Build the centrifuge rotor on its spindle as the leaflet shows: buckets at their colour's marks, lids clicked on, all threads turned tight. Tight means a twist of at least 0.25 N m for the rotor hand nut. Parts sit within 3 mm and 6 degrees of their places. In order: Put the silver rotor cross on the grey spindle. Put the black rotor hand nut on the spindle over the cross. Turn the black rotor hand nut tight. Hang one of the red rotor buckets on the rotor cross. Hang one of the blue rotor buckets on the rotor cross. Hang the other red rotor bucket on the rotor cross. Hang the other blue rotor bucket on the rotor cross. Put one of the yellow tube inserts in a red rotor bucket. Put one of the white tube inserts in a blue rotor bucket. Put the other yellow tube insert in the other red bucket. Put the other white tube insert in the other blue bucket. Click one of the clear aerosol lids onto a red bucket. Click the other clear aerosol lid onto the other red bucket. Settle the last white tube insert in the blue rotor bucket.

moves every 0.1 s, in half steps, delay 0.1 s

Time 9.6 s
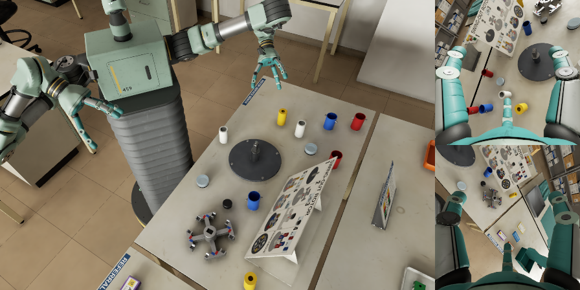C550 R416654409573563474491471405142t500418647i571541647m429541647e327663396 L553703507509553416400505492142t500582647i571459647m429459647e548623507

L506484503523514494500t500490500i491505500m509505500
L512472505547528489500t500488500i490506500m510506500
L514464501570542485500t500490500i490506500m510506500
L515462495586556482500t500493500i491505500m509505500
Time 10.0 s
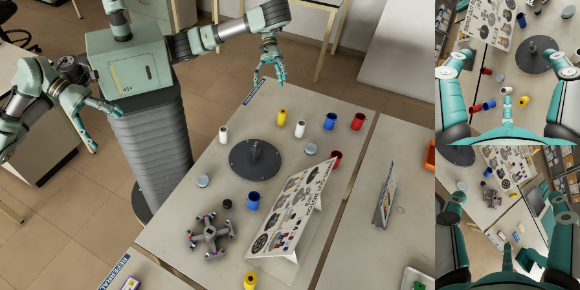C550 R416654409573563474491471405142t500418647i571541647m429541647e327663396 L554701508504566425400509503126t500571647i562464647m438464647e546622500

L513464489594564485500t500494500i490506500m510505500
L509470487596570489500t500495500i490506500m510505500
L507474489595572495500t500494500i490505500m509506500
L505474490592572501500t500493500i490506500m510506500
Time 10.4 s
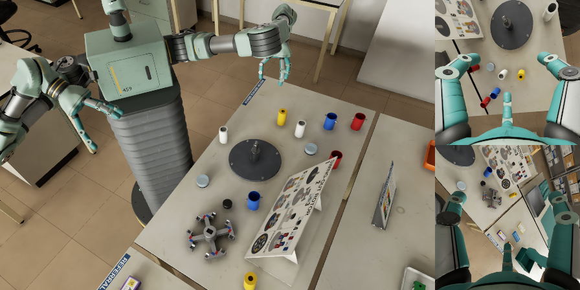C550 R416655409573563474491471405142t500418647i571541647m429541647e327663396 L556697508491595470410505543104t500563647i550471647m450471647e534627468

L503474492592572505500t500492500i490506500m510506500
L505470492592572509500t500492500i490506500m510506500
L507466491593572513500t500491500i496502500m504502500
L511460487595572517500t500491500i496502500m504503500e401628424
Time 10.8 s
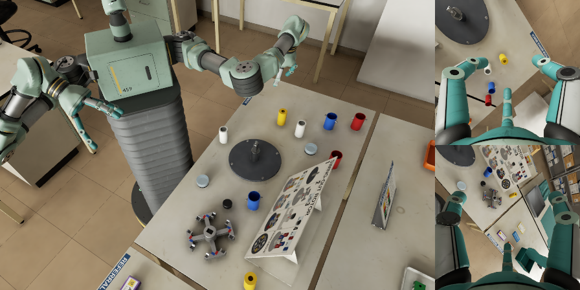C550 R416655409573563474491471405142t500418647i571541647m429541647e328662396 L557693508488595527435472570079t500554647i538478647m461478647e519645444

L516454485595570519500t500491500m503502500
L522446478594568521500t500497500i493504499m507504499
L525438472596566524500t500486497i479512494m521512494
L530432463598562528500t500497499i497502499m503501499
